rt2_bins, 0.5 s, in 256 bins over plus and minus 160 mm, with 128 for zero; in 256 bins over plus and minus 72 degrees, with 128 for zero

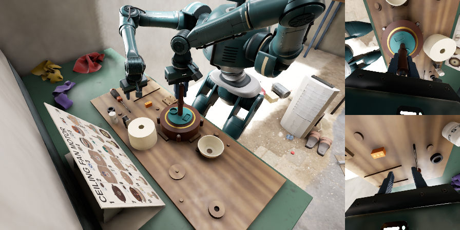R 459 -204 907, -5 -37 -93, 99 -14 0, 48. L 384 43 1017, 0 -2 -100, 93 -36 1, 21. Base. Camera 784 460 1485, -46 -54 -71, -75 66 -1

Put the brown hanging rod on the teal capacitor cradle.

0 128 128 128 128 128 128 144 128 128 125 128 128 128 171 128 128 128
